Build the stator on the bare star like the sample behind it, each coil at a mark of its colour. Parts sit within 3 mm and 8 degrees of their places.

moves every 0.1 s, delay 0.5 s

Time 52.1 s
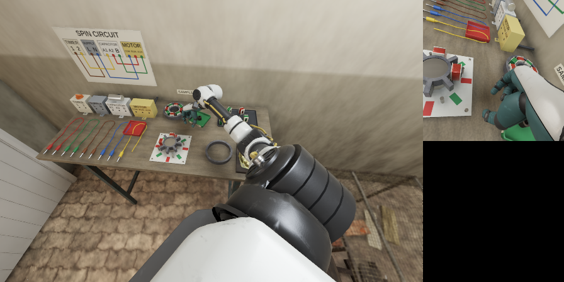C552 R471652395486597478417501556019t515523624i515571625m507543574r490540566l479539560e537607323 E451552

R524499509499522501500
R522499509499522501500
R522499508500522501500
R522500508500521501500
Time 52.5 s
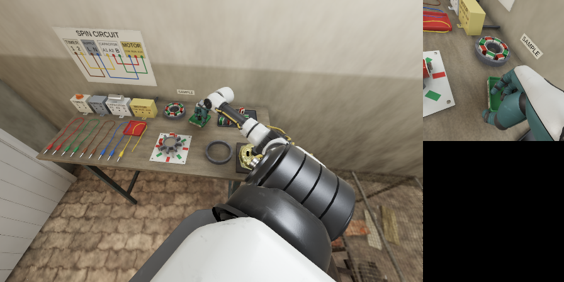C552 R484652401477596484444501583020t515523624i515571625m507543574r490540566l479539560e551605320 E451552

R523500508500522501500
R524499509500523501500
R525499510500523501500
R527499511500525501500
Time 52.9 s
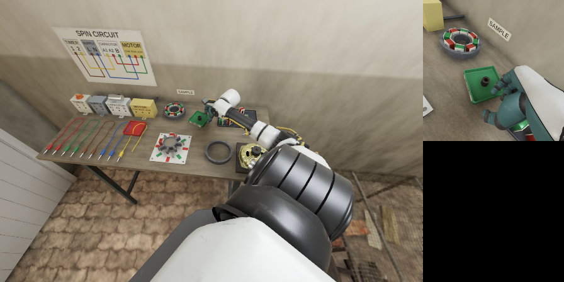C552 R494652406471595492473500596020t515523624i515571625m507543574r490540566l479539560e559602318 E451552

R529499511501527502500
R532500512501529502500
R535500514501531501500
R537499516501532501500
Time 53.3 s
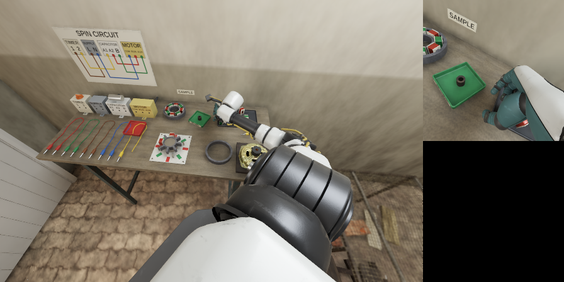C552 R504653410468595502505500600020t515523624i515571625m507543574r490540566l479539560e562602316 E451552

R539499517501532501500
R540500517501530501500
R538500516501526501500
R533499514501520500500
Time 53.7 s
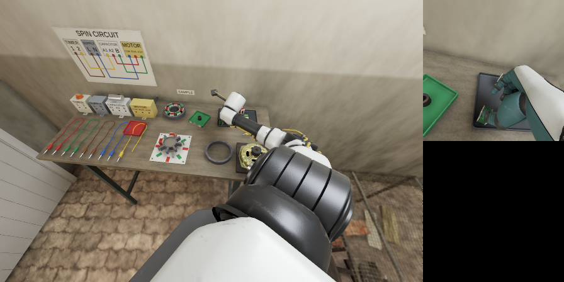C552 R517653416469594515543500590020t515523624i515571625m507543574r490540566l479539560e562602315 E451552

R526499510501513500500
R516499506501506500500
hold
R501497499
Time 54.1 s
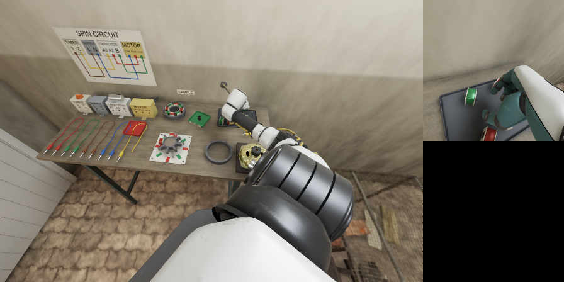C552 R534654424477593529579500562020t515522624i515571625m507543574r490540566l479539560e556603318 E451552

hold
hold
R499506500
R498514502500499499500t500501500i500499500
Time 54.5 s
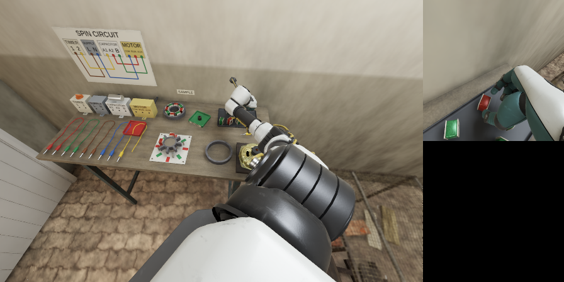C552 R546654429483593534590501544020t515522624i515571625m507543574r490540566l479539560e551602322 E451552

R497515502t500505499i500495499m500500499r500500499l500500499
R497511502t500504500i500495500m499500500l501500500
R498505501t500502500i500497500
R499502499t500504499i500496499m500500499
